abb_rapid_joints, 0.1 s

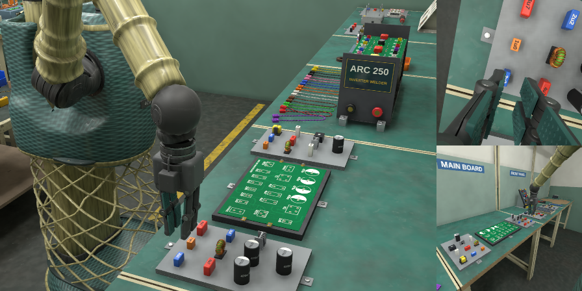R joints 152 17 -21 98 -6 -50 60, 692 -536 95, 0 -1 -100, 99 13 0, 21. Torso joints 454. Base. Camera 1155 -1192 639, -45 78 -43, 87 50 0
MoveAbsJ [151.9,16.6,-20.6,98.4,-5.8,-49.6,60.3], vmax, fine, tool0;
g_MoveTo 20.8;
Set_torso [453.5];
Set_base [0.0,0.0,0.0];

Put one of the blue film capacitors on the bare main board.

MoveAbsJ [151.0,17.7,-20.5,99.4,-6.7,-47.4,60.6], vmax, fine, tool0;
